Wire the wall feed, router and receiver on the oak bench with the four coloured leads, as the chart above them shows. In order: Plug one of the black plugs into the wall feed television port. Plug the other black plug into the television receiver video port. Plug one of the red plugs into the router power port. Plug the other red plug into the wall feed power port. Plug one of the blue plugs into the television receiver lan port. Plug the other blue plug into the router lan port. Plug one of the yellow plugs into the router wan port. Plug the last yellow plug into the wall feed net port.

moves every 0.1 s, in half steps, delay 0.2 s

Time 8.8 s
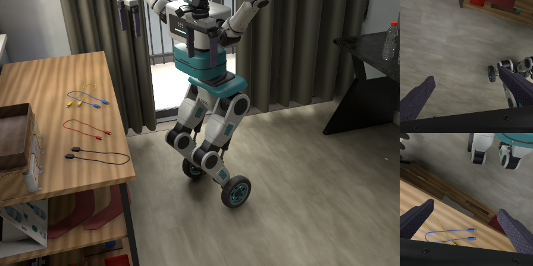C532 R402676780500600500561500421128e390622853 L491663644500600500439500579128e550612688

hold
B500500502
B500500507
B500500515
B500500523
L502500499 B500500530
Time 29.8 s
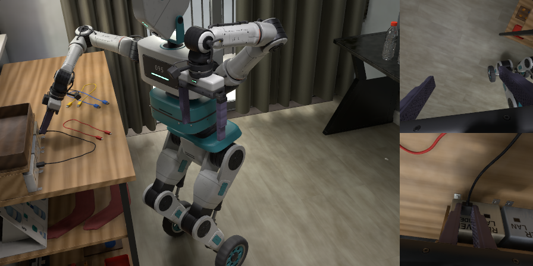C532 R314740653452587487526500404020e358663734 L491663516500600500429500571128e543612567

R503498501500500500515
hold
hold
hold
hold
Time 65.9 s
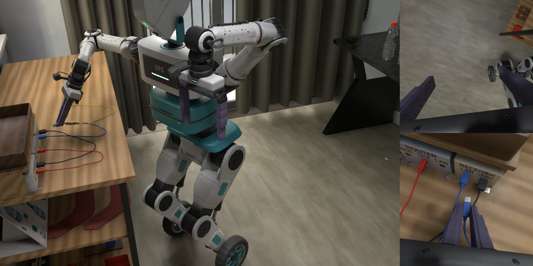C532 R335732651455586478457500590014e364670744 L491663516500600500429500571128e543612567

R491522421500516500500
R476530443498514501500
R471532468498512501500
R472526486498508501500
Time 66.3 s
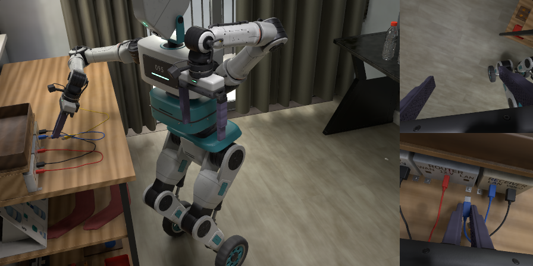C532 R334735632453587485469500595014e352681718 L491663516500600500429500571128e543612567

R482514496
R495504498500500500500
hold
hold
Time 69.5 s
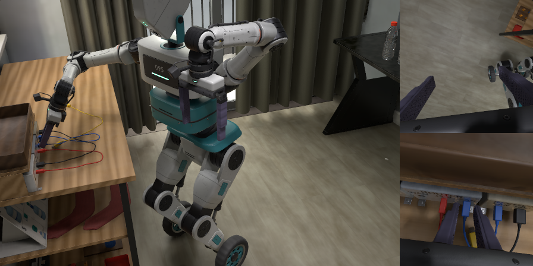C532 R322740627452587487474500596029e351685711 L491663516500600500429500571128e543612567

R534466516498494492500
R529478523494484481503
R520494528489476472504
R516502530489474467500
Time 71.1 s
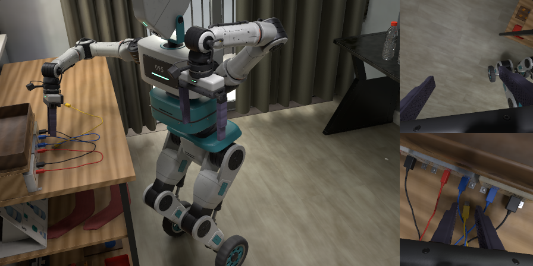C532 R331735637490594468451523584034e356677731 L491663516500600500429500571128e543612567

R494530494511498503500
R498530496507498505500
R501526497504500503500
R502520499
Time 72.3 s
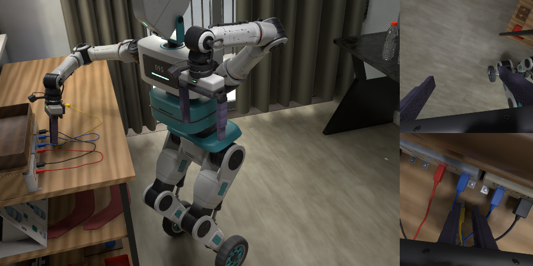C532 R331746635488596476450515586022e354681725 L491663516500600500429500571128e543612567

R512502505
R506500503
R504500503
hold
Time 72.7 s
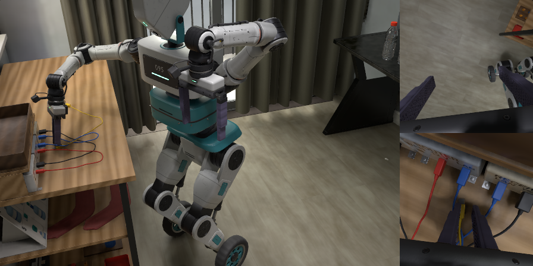C532 R333747636488596476450515585022e355681727 L491663516500600500429500571128e543612567

hold
hold
R498488501499500507500
R496476502500500516503
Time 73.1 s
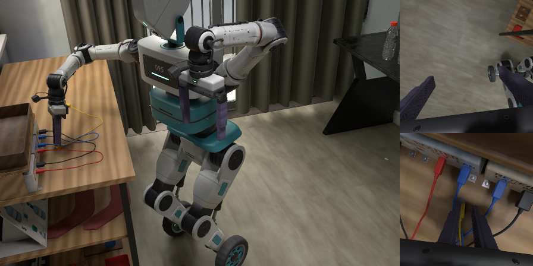C532 R334747637488596476450515586022e355681727 L491663516500600500429500571128e543612567

R496472500498498530500
R496476497497496540504
R498484496497496536500
R498488496497498524500
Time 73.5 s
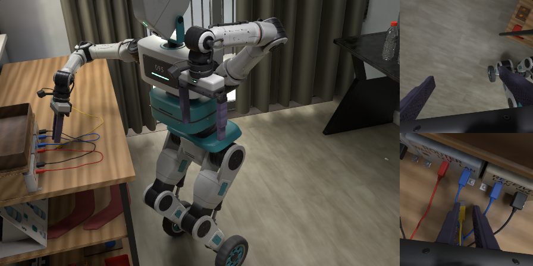C532 R333742637472593475448507585026e356680728 L491663516500600500429500571128e543612567

R499494498498500513500
R499498498500500504500
R500500500
hold
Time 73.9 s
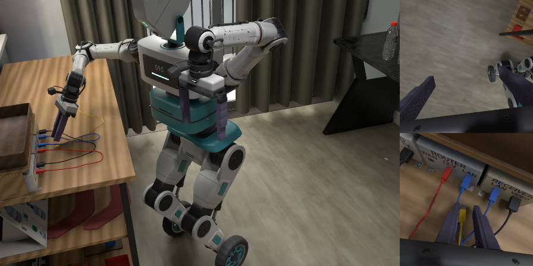C532 R333740636458587473446500584026e356680729 L491663516500600500429500571128e543612567

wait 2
R505504497500496500496
R510510497500494500500
R508514498
R504514500
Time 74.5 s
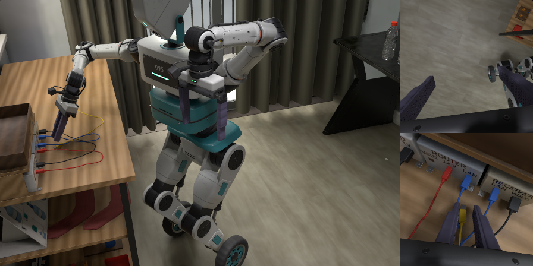C532 R333740636458587472445500583026e356680729 L491663516500600500429500571128e543612567

R503518501
R500520500
R500518500
R503516501
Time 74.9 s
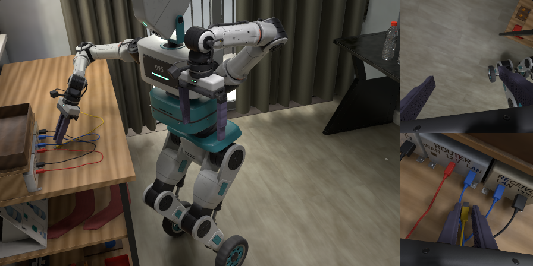C532 R335743636459587472444500583022e356681730 L491663516500600500429500571128e543612567

R504514503
R505510504
R504506503
hold
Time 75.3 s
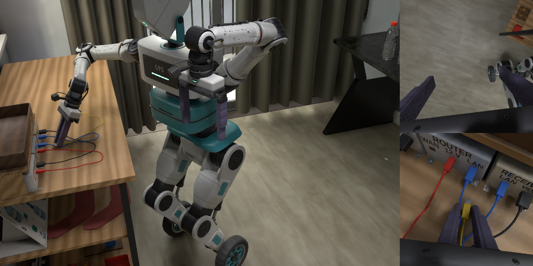C532 R335747636459587472444500583022e357682730 L491663516500600500429500571128e543612567

hold
hold
R501500502500500500478
hold
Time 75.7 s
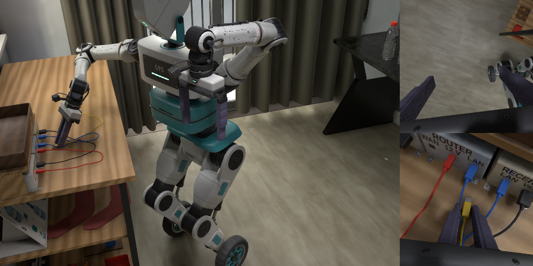C532 R335747636459587472444500583022e357682730 L491663516500600500429500571128e543612567

hold
hold
hold
hold
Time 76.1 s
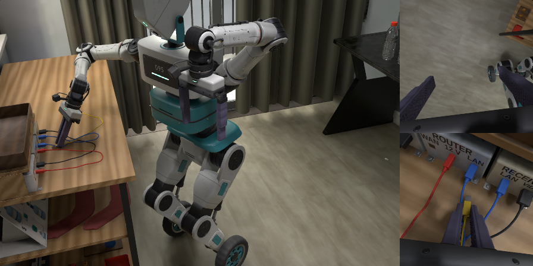C532 R335747636459587472444500583014e357682730 L491663516500600500429500571128e543612567

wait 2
R504476495
R512452489
R519436476500504500500e484494470
R523434458499510503500e473500442
R525452437497516506500
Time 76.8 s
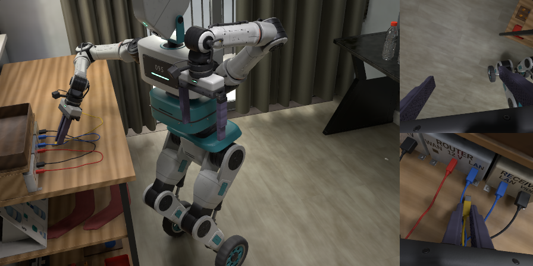C532 R337742635459586472444500583014e356681729 L491663516500600500429500571128e543612567

R522474420496522509500
R517494414498526508500
R507508417498526508500
R490522435497524506500
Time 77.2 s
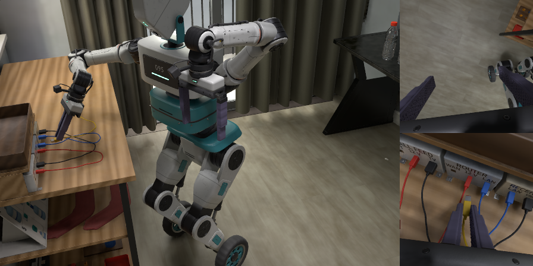C532 R342732623452584475454500589014e350685710 L491663516500600500429500571128e543612567

R474532457496520505500
R471532475496512502500
R475524488498506501500
R485512497500504500500
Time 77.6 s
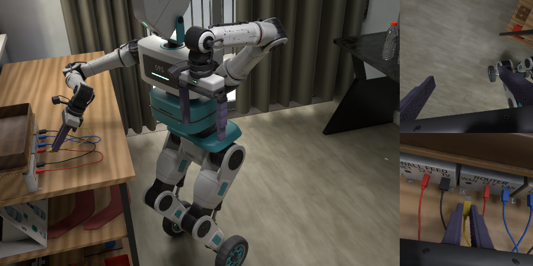C532 R340736608445582483471500596014e351691689 L491663516500600500429500571128e543612567

hold
hold
R500500500
R497500499
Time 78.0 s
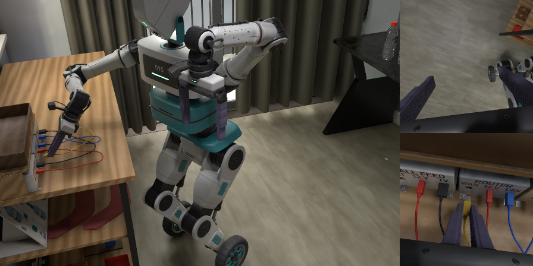C532 R337739607444582485474500597014e351692688 L491663516500600500429500571128e543612567

R486502496500498500500
R473502492
R471502493
R477502495498500501500
R481500494
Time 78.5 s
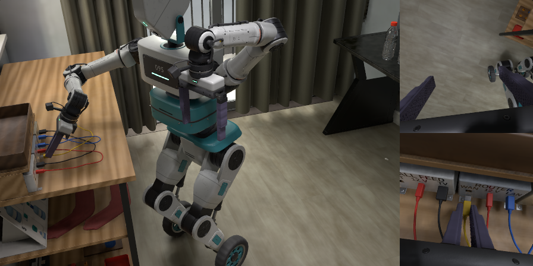C532 R334740606444582485473500596014e351692688 L491663516500600500429500571128e543612567

R479500495
R473500492
R467500490
R476498493
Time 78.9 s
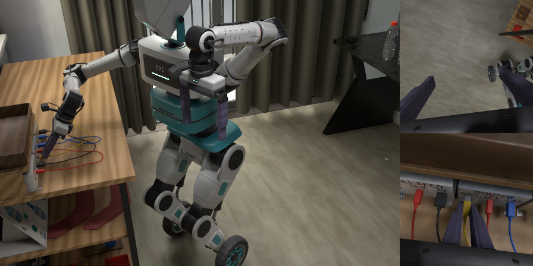C532 R331740605445582485473500596014e351691688 L491663516500600500429500571128e543612567

R479500495
R495500498
R501500502
R503500501
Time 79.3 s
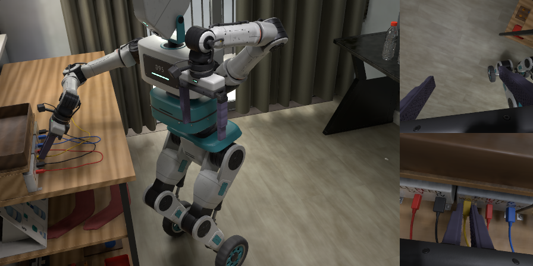C532 R328740604446583485473500596014e351691688 L491663516500600500429500571128e543612567

hold
R503498501
hold
R503498501500500500515
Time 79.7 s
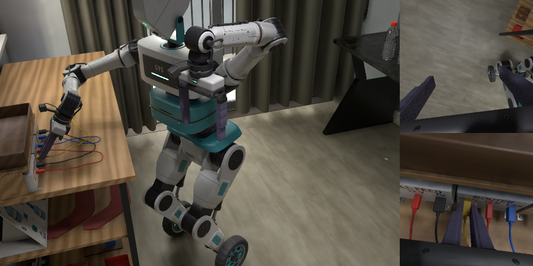C532 R329740604444581484473500596014e351691688 L491663516500600500429500571128e543612567

hold
hold
hold
R503496501
R515478503
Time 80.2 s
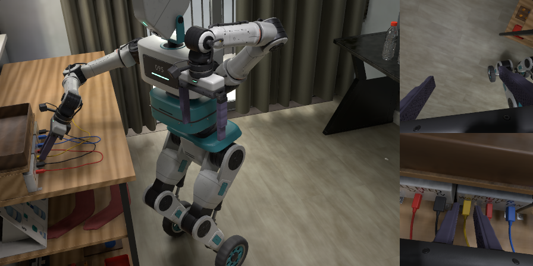C532 R329740605444581484473501596029e351691689 L491663516500600500429500571128e543612567

R529456512502498499500
R535448531503488494500
R531454556506478485503
R514476584511464474500
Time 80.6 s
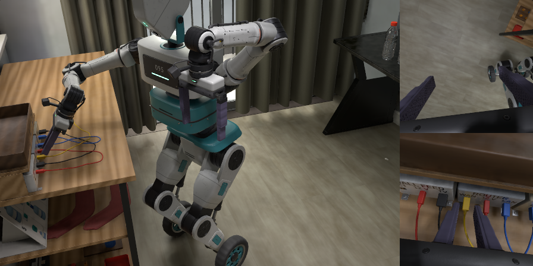C532 R333733606445582483471500596029e350690688 L491663516500600500429500571128e543612567

R501496602517454468504
R496502609520450466500
R496502609523448467500
R496502609527448470500
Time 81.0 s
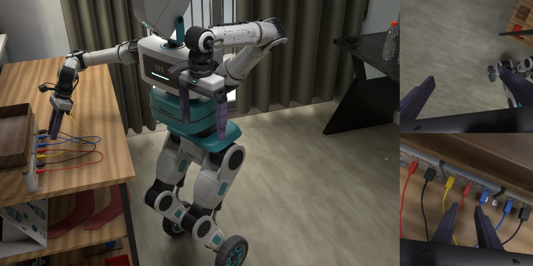C532 R336729625467592479445499584033e350683709 L491663516500600500429500571128e543612567

R496502609529448473503
R496502609531448477500
R496502609534448479500
R496504609537448484500
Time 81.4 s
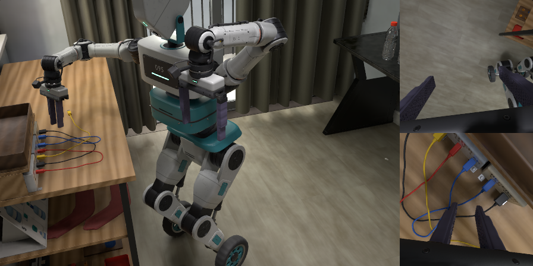C532 R335729649494599491417500556036e354677727 L491663516500600500429500571128e543612567

R495504608539448488503
R496504609539448492500
R496504609538448495500
R495508608540450499500
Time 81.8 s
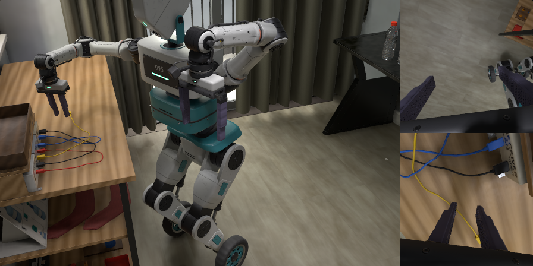C532 R333730676503598521401500515039e357674732 L491663516500600500429500571128e543612567

R494512603538452502500
R495526591530456504500
R496538577521462505503
R498542551511474503500
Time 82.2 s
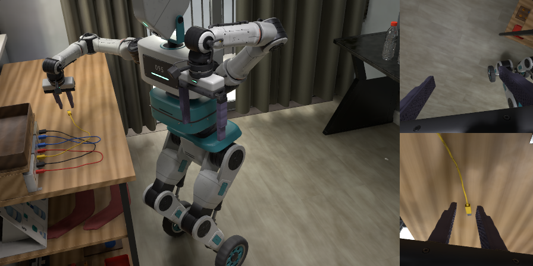C532 R333732696492590543402500482039e360673737 L491663516500600500429500571128e543612567

R498536526503484501500
R499520510
hold
hold
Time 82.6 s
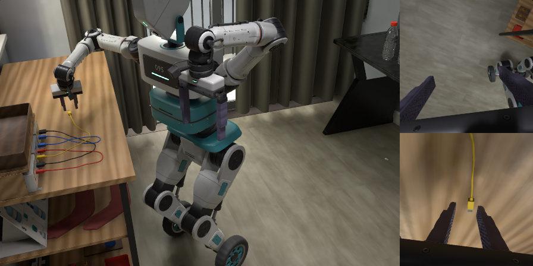C532 R332740706482587547406500465042e365670745 L491663516500600500429500571128e543612567

hold
R500500500
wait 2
R486508512502492499489
R474514523502486499487
R479522520500490500500
R490528510
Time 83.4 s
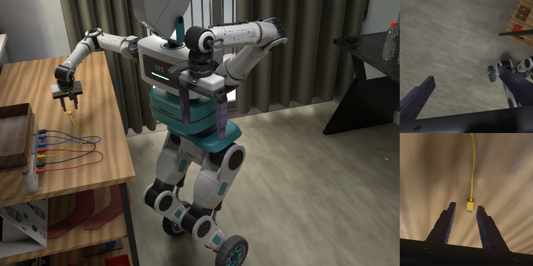C532 R331741706482587547407500463042e366670746 L491663516500600500429500571128e543612567

R495528503500498500500
R498524501
R502514499
R502506499
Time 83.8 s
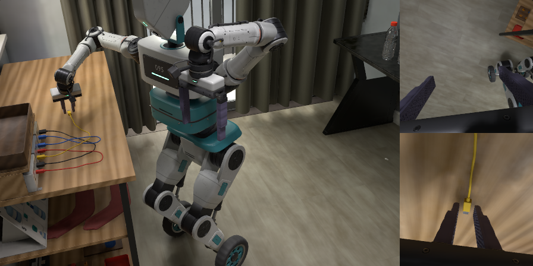C532 R327747709480587546409500459029e367669747 L491663516500600500429500571128e543612567

hold
R500500500500500500471
hold
hold
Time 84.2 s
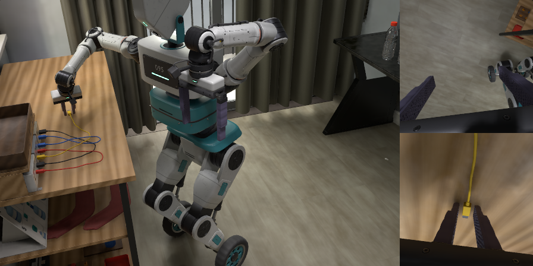C532 R328749709480587546409500459029e366670746 L491663516500600500429500571128e543612567

hold
hold
hold
hold
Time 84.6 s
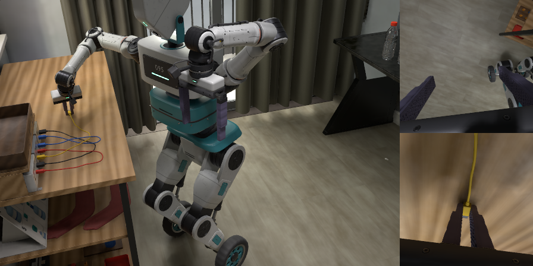C532 R328749709480587546409500459014e366670746 L491663516500600500429500571128e543612567

hold
R501470493
R503440480500498500500
R509426461500494500500
R511430441500486500500
R514452417502478499500
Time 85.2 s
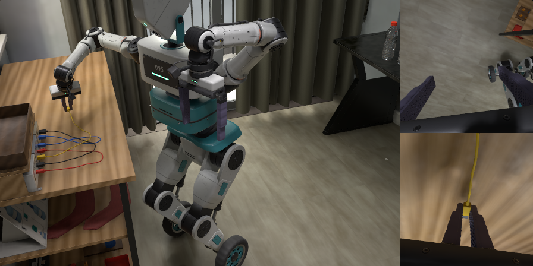C532 R329738705478587545410500456014e366669746 L491663516500600500429500571128e543612567

R519478401502474499500e452526433
R521494391500470500500e452518419
R520500389500468500500e455506417
R522502390500468500500e460504415
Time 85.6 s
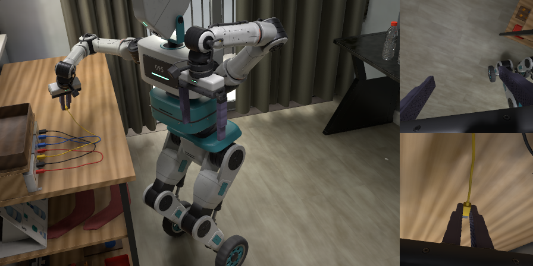C532 R332731688471586541418500443014e359673737 L491663516500600500429500571128e543612567

R522502390500468500500e466498412
R522504390497468499500e473490412
R521502388497468499500e477474412
R521502391499466498500e483460409
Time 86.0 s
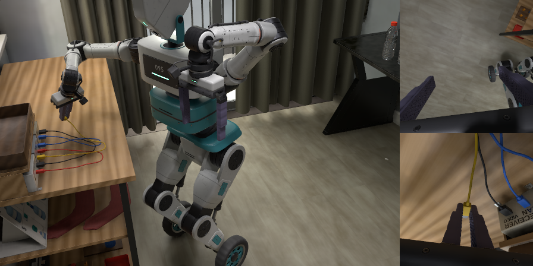C532 R337732663462586534434501424014e351674717 L491663516500600500429500571128e543612567

R521502391500466500500e492452409
R522500390497468499500e500452411
R521500388497468499500e505466413
R521502391499468498500
